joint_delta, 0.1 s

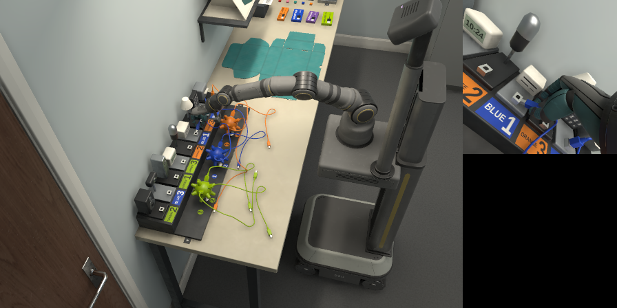R joints -27 51 -28 70 36 20 -12, 690 106 109, 14 5 -99, 99 -1 14, 3, tips 13 28 104, 13 49 105, 5 37 55. Torso joints 573. Base. Camera 105 1312 1491, 23 -60 -77, -96 -27 -7

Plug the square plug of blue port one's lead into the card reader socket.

R489498490496496508513497t500505498i501495498m500500500
